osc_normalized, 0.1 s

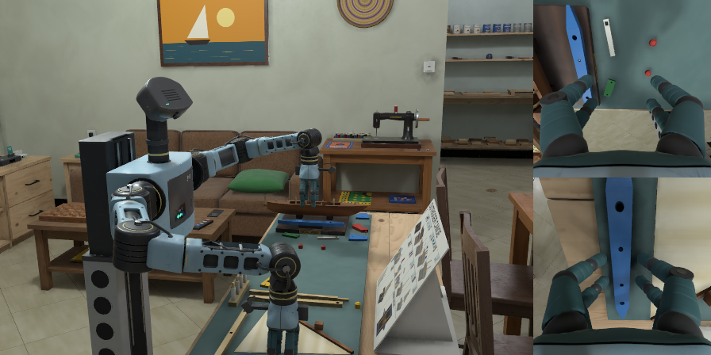R 492 -408 31, 0 0 -100, -2 100 0, 39, tips 19 -28 131, 19 27 131, -19 28 131, -19 -27 131. L 440 394 161, 0 0 -100, 1 -100 0, 74, tips 19 45 131, 19 -45 131, -19 -45 131, -19 45 131. Base. Camera 694 -1476 687, -21 95 -23, 98 21 -2

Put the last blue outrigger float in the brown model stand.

[-0.001, -0.002, -0.003, 0.000, 0.000, 0.000, 0.30, 0.000, 0.000, 0.000, 0.000, 0.000, 0.000, 0.000, 0.000, 0.000, 0.000, 0.000, 0.000, 0.000, 0.000, 0.000, 0.000, 0.000, 0.000, -0.33, 0.000, 0.000, 0.000, 0.000, 0.000, 0.000, 0.000, 0.000, 0.000, 0.000, 0.000, 0.000, 0.000, 0.000, 0.000]
